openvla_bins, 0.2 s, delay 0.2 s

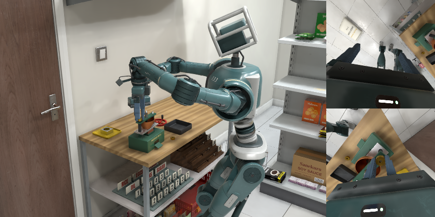R -127 52 1882, 0 93 36, -91 15 -39, 25. L -100 11 1521, 0 94 35, 11 -35 93, 110. Base. Camera 904, 0 -93 -35

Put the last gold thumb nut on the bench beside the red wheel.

128 127 127 127 54 101 0 128 128 128 128 128 128 255 128 128 128
